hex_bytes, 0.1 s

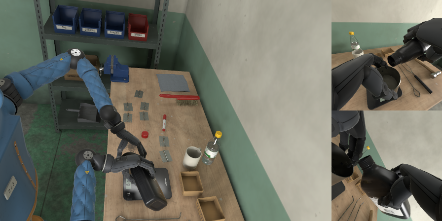R 49 793 547, 66 71 -22, 73 -56 39, 50, tips 17 13 124, 27 80 125, 6 79 125, -15 79 121. L -9 853 660, 5 79 -62, -100 0 -8, 73, tips 16 -2 124, 27 -90 125, 6 -93 125, -16 -87 121. Camera 1028, 11 64 76, 99 -17 0

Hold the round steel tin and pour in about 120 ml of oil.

7FD8097F07F57DC7EBA1E80080080080080080080080080080080080080080080080080080065C800800800800800800800800800800800800
